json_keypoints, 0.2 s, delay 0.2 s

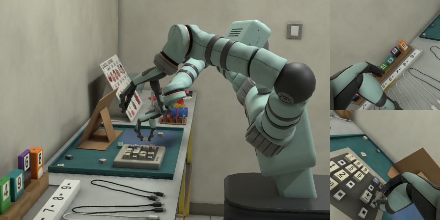R 500 -251 74, 1 0 -100, 99 -12 1, 16, tips 13 25 104, 18 53 105, 4 54 104. L 438 348 317, 0 0 -100, -100 0 0, 81, tips 13 10 103, 18 -89 104, 3 -90 105. Base. Camera 279 1694 616, 8 -97 -22, -100 -8 3
{"right": {"points": [498.9, -251.4, 193.7, 481.9, -249.0, 73.6, 517.7, -253.2, 73.8], "thumb": [12.7, 24.8, 104.1], "index": [17.5, 52.7, 105.0], "middle": [3.5, 54.2, 104.5]}, "left": {"points": [438.6, 348.3, 437.2, 388.1, 348.1, 317.2, 488.7, 348.2, 317.1], "thumb": [12.7, 10.3, 103.3], "index": [17.8, -89.0, 104.3], "middle": [3.4, -89.5, 105.2]}, "base": [0.0, 0.0, 0.000]}

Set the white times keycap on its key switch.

{"right": {"points": [495.5, -253.5, 187.2, 484.7, -253.0, 67.2, 506.2, -254.6, 67.2], "thumb": [13.7, 34.0, 101.8], "index": [16.9, 45.9, 102.8], "middle": [3.6, 51.9, 103.4]}, "left": {"points": [439.2, 349.5, 436.2, 388.6, 349.1, 316.4, 489.2, 349.2, 316.1]}, "base": [-0.1, 0.0, 0.000]}
